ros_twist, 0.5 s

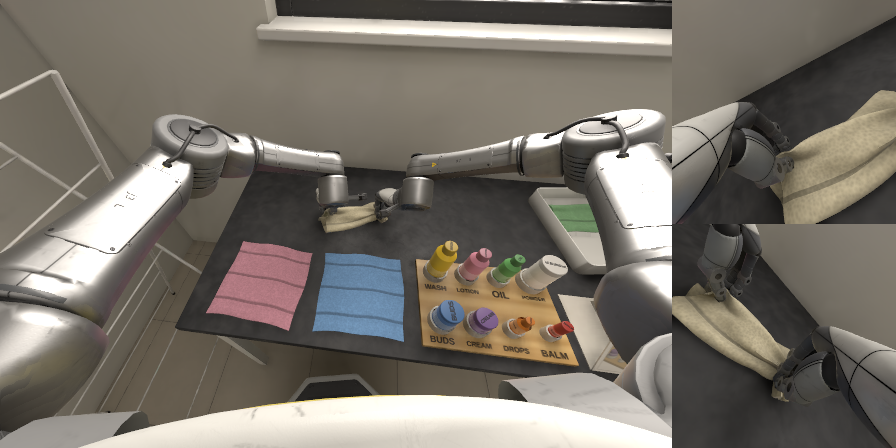R 663 -202 30, 0 0 -100, 96 26 0, 0, tips 19 53 131, 24 60 136, 6 62 136, -11 55 132. L 695 -28 34, 0 0 -100, -98 -18 0, 0, tips 18 -48 131, 25 -65 136, 6 -64 135, -11 -59 131. Base. Head -4 52. Camera 132 -7 693, 61 -4 -79, -7 -100 0

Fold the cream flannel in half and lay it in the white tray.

right_twist: {linear: {x: 0.000, y: 0.000, z: 0.000}, angular: {x: 0.00, y: 0.00, z: 0.00}}
right_gripper: {position: 0.000}
right_thumb: {thumb_x: 0.000, thumb_y: 0.000, thumb_z: 0.000}
right_index: {index_x: 0.000, index_y: 0.000, index_z: 0.000}
right_middle: {middle_x: 0.000, middle_y: 0.000, middle_z: 0.000}
right_ring: {ring_x: 0.000, ring_y: 0.000, ring_z: 0.000}
left_twist: {linear: {x: -0.016, y: -0.003, z: 0.036}, angular: {x: 0.00, y: 0.00, z: 0.04}}
left_gripper: {position: 0.000}
left_thumb: {thumb_x: 0.000, thumb_y: 0.000, thumb_z: 0.000}
left_index: {index_x: 0.000, index_y: 0.000, index_z: 0.000}
left_middle: {middle_x: -0.001, middle_y: 0.003, middle_z: -0.001}
left_ring: {ring_x: 0.000, ring_y: 0.000, ring_z: 0.000}
cmd_vel: {linear: {x: 0.000, y: 0.000}, angular: {z: 0.000}}
head: {pan: 0.00, tilt: 0.00}
